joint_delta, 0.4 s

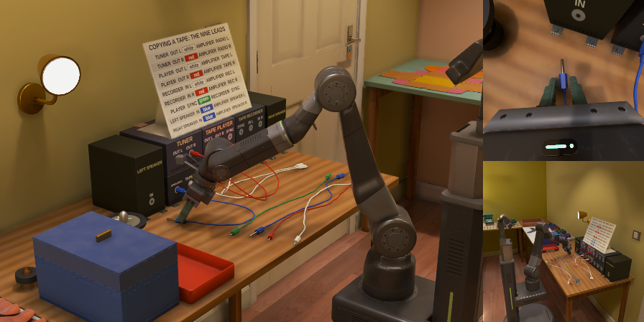R joints -37 30 88 -11 33 19, 576 275 824, 45 21 -87, 42 -91 0, 23. Torso joints 242. Base. Camera -775 1728 1738, 58 -74 -35, -79 -62 -1

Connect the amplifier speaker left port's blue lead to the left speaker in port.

R499508503488488519500
